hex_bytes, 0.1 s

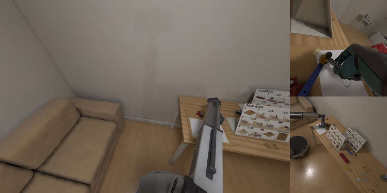R 670 809 509, 1 100 4, 57 2 -82, 12, tips 15 34 122, 23 61 123, 7 62 122, -7 29 64, -17 31 57. Base. Camera 872, 0 68 73, 100 0 0

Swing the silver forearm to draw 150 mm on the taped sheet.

81C7F07FC7F27F9844FE8800800800800800800800800800800800800800800800800800800
